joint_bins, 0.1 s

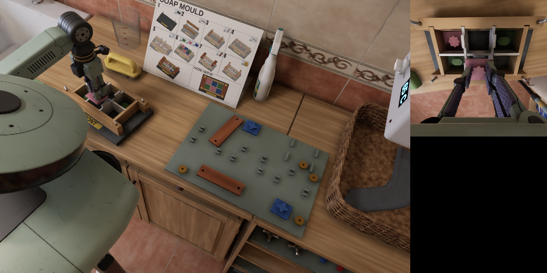R joints -110 108 65 114 63 104 -9, 485 293 121, 0 0 -100, -4 -100 0, 28. Torso joints 602. Base. Camera 71 -371 911, 50 27 -82, 56 -82 7

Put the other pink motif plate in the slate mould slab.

128 127 129 129 129 127 128 1 128 128 128 128
